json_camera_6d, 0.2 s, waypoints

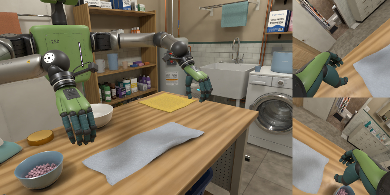R -170 103 514, 6 95 30, 62 20 -76, 44, tips 15 17 124, 21 76 125, 4 76 125, -13 77 122, -28 79 109. L 210 0 775, 5 95 29, -63 -20 75, 45, tips 15 -17 125, 21 -76 125, 4 -77 125, -12 -77 122, -28 -79 109. Camera 390, -4 -95 -31
{"right": {"position": [-0.170, 0.103, 0.514], "rotation": [0.780, -0.229, 0.583, 0.624, 0.201, -0.755], "gripper": 0.044, "thumb": [0.015, 0.017, 0.124], "index": [0.021, 0.076, 0.125], "middle": [0.004, 0.076, 0.125], "ring": [-0.013, 0.077, 0.122], "little": [-0.028, 0.079, 0.109]}, "left": {"position": [0.210, 0.000, 0.775], "rotation": [-0.778, 0.224, -0.587, -0.626, -0.196, 0.755], "gripper": 0.045, "thumb": [0.015, -0.017, 0.125], "index": [0.021, -0.076, 0.125], "middle": [0.004, -0.077, 0.125], "ring": [-0.012, -0.077, 0.122], "little": [-0.028, -0.079, 0.109]}}

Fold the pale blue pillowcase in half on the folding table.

{"right": {"position": [-0.174, 0.099, 0.516], "rotation": [0.779, -0.229, 0.583, 0.625, 0.212, -0.752], "gripper": 0.045, "thumb": [0.015, 0.016, 0.124], "index": [0.021, 0.076, 0.125], "middle": [0.004, 0.077, 0.125], "ring": [-0.013, 0.077, 0.122], "little": [-0.027, 0.079, 0.109]}, "left": {"position": [0.208, -0.004, 0.778], "rotation": [-0.778, 0.226, -0.587, -0.627, -0.205, 0.752], "gripper": 0.045, "thumb": [0.015, -0.017, 0.125], "index": [0.021, -0.077, 0.126], "middle": [0.004, -0.076, 0.125], "ring": [-0.012, -0.076, 0.122], "little": [-0.027, -0.078, 0.109]}}
